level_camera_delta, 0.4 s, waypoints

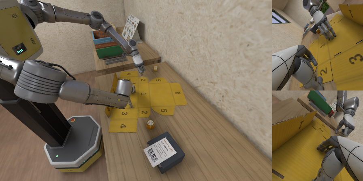R -74 599 588, 11 99 5, 2 -5 100, 104, tips 9 -11 132, 25 108 136, 7 113 135, -11 113 131. L 6 566 824, 26 96 -11, -26 18 95, 22, tips 15 -24 122, 17 -77 124, 6 -47 80, -11 -43 72. Base. Camera 614, -4 67 74, 100 6 0

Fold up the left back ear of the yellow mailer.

R497522498498499501487t501506502i501490502m500499500r500500500 L507534504500501500499t500500500i500500500r500501500 B500500500
